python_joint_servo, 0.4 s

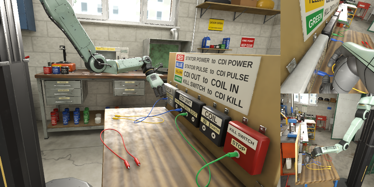R joints -24 26 70 -41 -94 122, 693 109 118, 41 2 -91, -6 -100 -5, 15, tips 22 32 128, 23 80 130, 8 52 86, -13 48 77. Torso joints 757. Base. Camera 337 -809 395, 21 94 -26, 98 -20 4
arm.servo_j([-0.421, 0.459, 1.229, -0.708, -1.633, 2.131])
arm.gripper.move(0.015)
arm.move_thumb(0.022, 0.032, 0.128)
arm.move_index(0.023, 0.080, 0.130)
arm.move_middle(0.008, 0.052, 0.086)
arm.move_ring(-0.013, 0.048, 0.077)
torso.move(0.757)
base.move(0.000, 0.000, 0.000)

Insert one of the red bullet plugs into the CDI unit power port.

arm.servo_j([-0.398, 0.356, 1.448, -0.734, -1.784, 2.128])
arm.gripper.move(0.013)
arm.move_thumb(0.022, 0.034, 0.129)
arm.move_middle(0.008, 0.052, 0.089)
arm.move_ring(-0.013, 0.048, 0.079)
